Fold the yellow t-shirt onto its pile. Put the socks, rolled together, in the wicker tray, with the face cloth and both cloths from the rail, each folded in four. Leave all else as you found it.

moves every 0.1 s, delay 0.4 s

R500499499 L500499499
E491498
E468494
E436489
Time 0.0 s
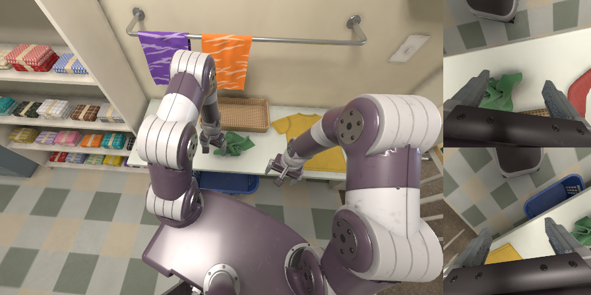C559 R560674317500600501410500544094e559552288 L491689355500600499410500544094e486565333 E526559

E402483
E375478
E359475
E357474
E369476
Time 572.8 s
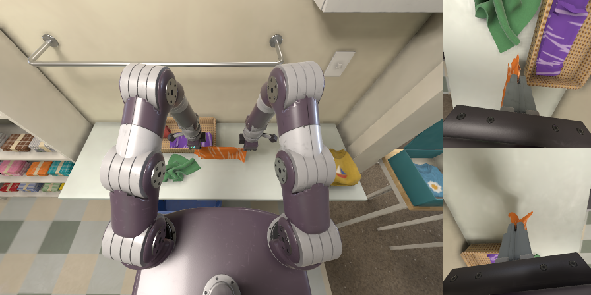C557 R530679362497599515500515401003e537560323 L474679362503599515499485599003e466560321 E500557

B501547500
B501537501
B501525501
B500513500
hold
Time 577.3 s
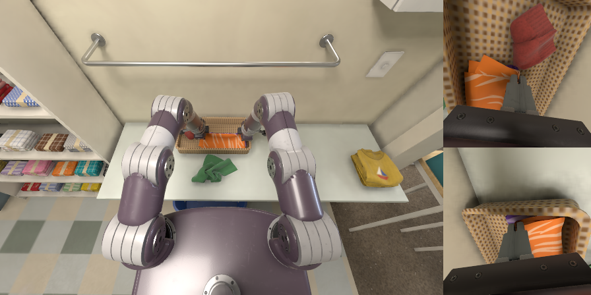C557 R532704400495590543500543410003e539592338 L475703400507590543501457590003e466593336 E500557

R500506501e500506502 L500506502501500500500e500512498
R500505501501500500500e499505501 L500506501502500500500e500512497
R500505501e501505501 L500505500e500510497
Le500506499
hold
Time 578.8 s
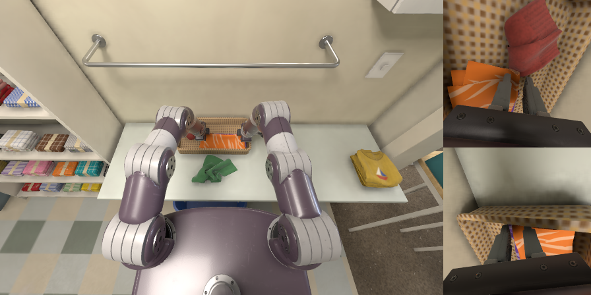C557 R532711404495588546500546411024e539601340 L475710404507588546500454589024e466603336 E500557

R499499505 L504499505
R499498506 L504498506
R499496506 L504496505
R499492504 L503492503
R499488500 L501487501
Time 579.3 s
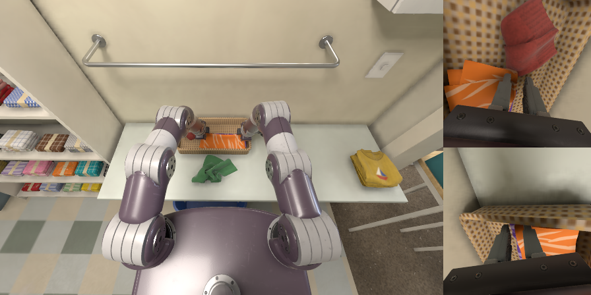C557 R532711405495588547500547411024e539601340 L475710406507588546501454589024e466603337 E500557

R499481496 L500481496
R500477493 L500477493
R500483494 L500484494
L500493497
hold
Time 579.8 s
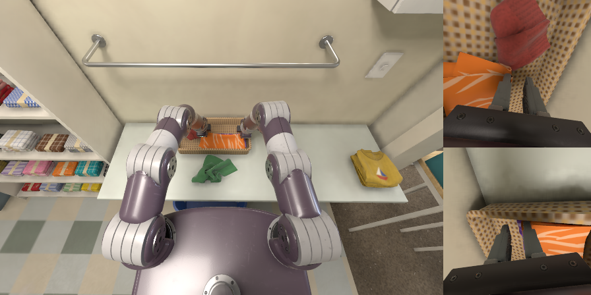C557 R531708408494588547500547412024e539600340 L477707408507588546501454589024e466603337 E500557

hold
hold
hold
R499498498
R499498499
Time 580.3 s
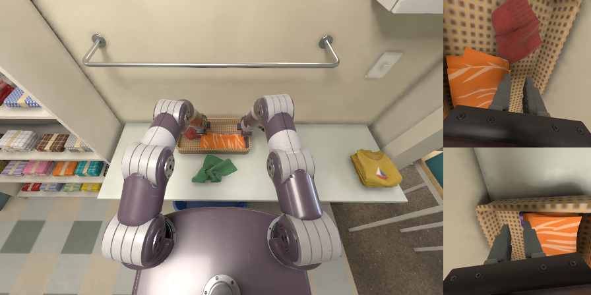C557 R531702407494588547500547412024e539594339 L477701407507588546501454589024e466596336 E500557

hold
hold
hold
R499491490497505501500 L500493491498501501500
R500483481495509502500 L500486483495502502500
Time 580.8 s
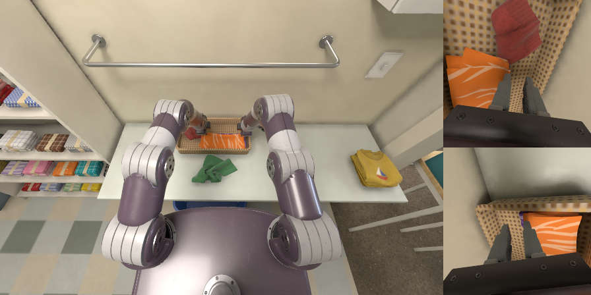C557 R531702406494588547500547412024e539594339 L477701407507588546501454589024e466596336 E500557

R499481475494511502500 L500484479494503502500
R498485473493511502500 L500486477494503502500
R498489473493512503500 L499489477494503502500
R497493471493512503500 L499492477493503502500
R496497469493513503500 L499495476493504503500
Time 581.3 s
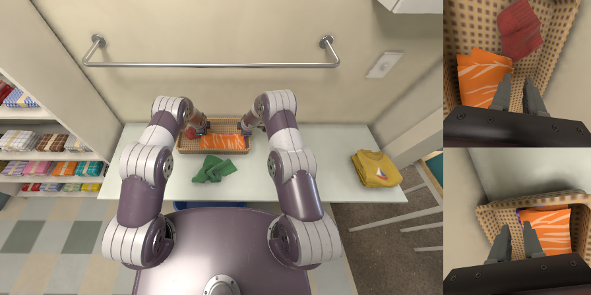C557 R531698402495590543491542410024e539589337 L477698402506590542503457590024e467592334 E500557

R494500466492514503503 L499496474493505503503
R491502463491515503500 L499497473493506503500
R489503461491515504500 L499498471493506503500
R488505461492515504500 L498498472493506503500
R487505463492515503500 L498498473492506502500
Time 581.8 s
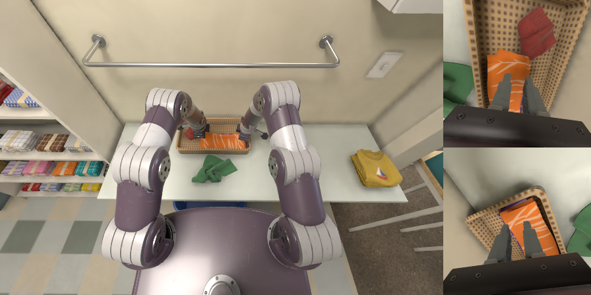C557 R530694388498595532469530410024e537579334 L476693391505595532511468594024e467583331 E500557

R487506466491514503500 L498499475492506502500
R488506470492514504500 L499499478493505503500
R490508475493514503500 L499500481494506503500
R492509480494513501500 L500500483494507502500
R492511482495512500500 L500501484495508501500
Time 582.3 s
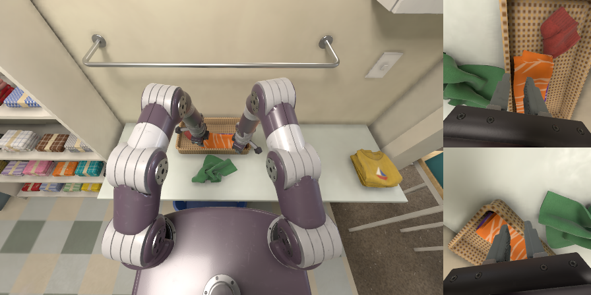C557 R524696370499598518444514419027e532575331 L476692377503598519522481596027e467577329 E500557

R493514483496512500500 L500501485495508501500
R493517484496513500500 L500502487495507501500
R493518486496512500500 L500503488495507501500
R494519489496512500500 L500504490495508501500
R495519492496511500500 L500504491496507501500
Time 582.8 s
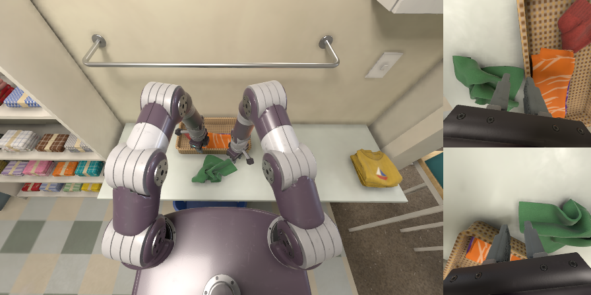C557 R519701358499600508425504434027e527577331 L475693368501600509535491593027e468575327 E500557

R497512495497507500500 L500502495498504501500
hold
hold
hold
R500505501
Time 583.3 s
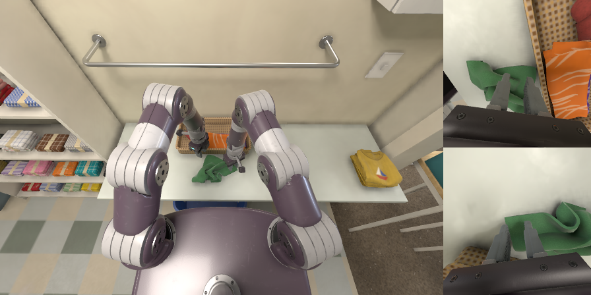C557 R516711353500600500413500451027e523586332 L475695363500600500546500589027e469577328 E500557

R500511502
R501512501 L501499499
R501510500
R500508499
R500505499
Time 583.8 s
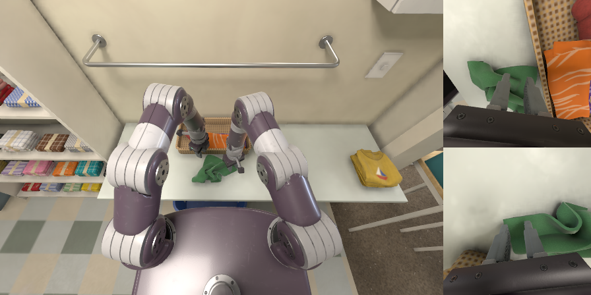C557 R515713353500600499412500452027e523588333 L475695363500600500547500588027e469577328 E500557

R500503499
R500502499
hold
R500501499500500500494
R499501499
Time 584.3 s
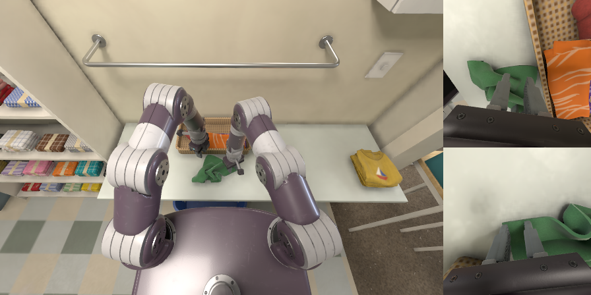C557 R516718353500600499412500452027e522593334 L476695363500600500547500588027e469577328 E500557

R498501498
R497501497500500500494
R497501497
R497501497500500500495
R497501497
R497502497500500500497
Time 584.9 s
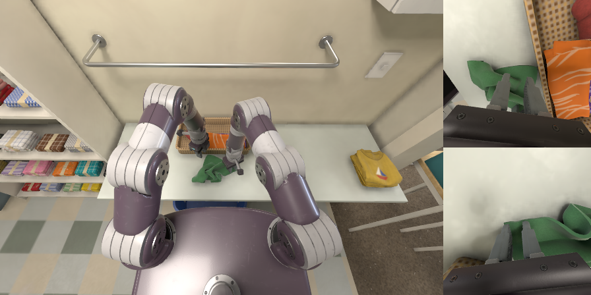C557 R515718354500600499412500452021e522594334 L476695363500600500547500588027e469577328 E500557

R497501497
R498501497500500500497
hold
hold
hold
